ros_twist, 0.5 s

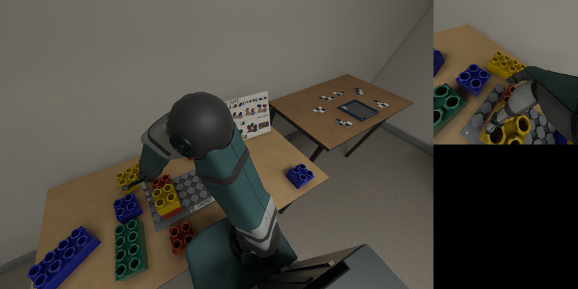R 418 299 199, -25 23 -94, 96 16 -22, 96, tips 15 -12 123, 21 106 124, 4 107 125. Base. Camera 11 141 856, 60 -27 -75, -41 -91 0

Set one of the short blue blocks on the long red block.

twist: {linear: {x: 0.067, y: 0.182, z: -0.064}, angular: {x: 0.07, y: 0.02, z: 0.07}}
gripper: {position: 0.096}
thumb: {thumb_x: 0.000, thumb_y: 0.000, thumb_z: 0.000}
index: {index_x: 0.000, index_y: 0.000, index_z: 0.000}
middle: {middle_x: 0.000, middle_y: 0.000, middle_z: 0.000}
cmd_vel: {linear: {x: 0.000, y: 0.000}, angular: {z: 0.000}}
